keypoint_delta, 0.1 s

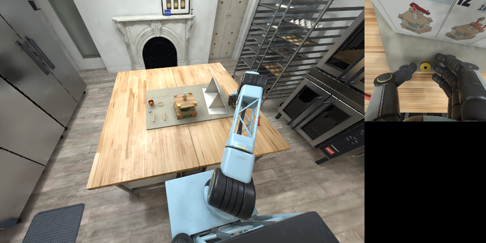R 522 850 904, -1 100 0, -16 0 99, 40, tips 0 -33 176, 30 31 178, 0 31 178, -30 30 178. Base. Camera 1791, 0 77 64, 100 0 0

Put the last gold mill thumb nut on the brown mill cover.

R500506500500501500500500500t500500500i500500500m500500500r500500500 B500500500
